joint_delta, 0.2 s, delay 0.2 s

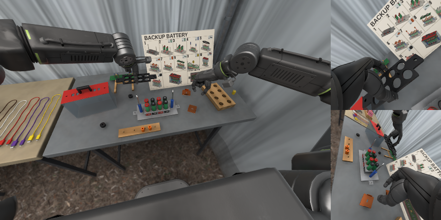R joints 100 75 -96 121 93 -54 2, 464 -232 154, 0 0 -100, 71 71 0, 14, tips 13 21 105, 13 57 105, 6 37 62, -8 34 55, -18 32 50. L joints 116 18 -120 89 77 -57 79, 608 34 164, 1 0 -100, -100 0 -1, 55, tips 13 -4 105, 20 -72 106, 6 -72 105, -9 -35 47, -18 -35 43. Torso joints 625. Base. Camera 127 -15 507, 59 -12 -80, -19 -98 0

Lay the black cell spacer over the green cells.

R499500500500499501501499t500500500i500500500m500500500r500500501l500500500 L538434528622489431669485t501481499i500508500m500509498r500500500l500500500 B500500500
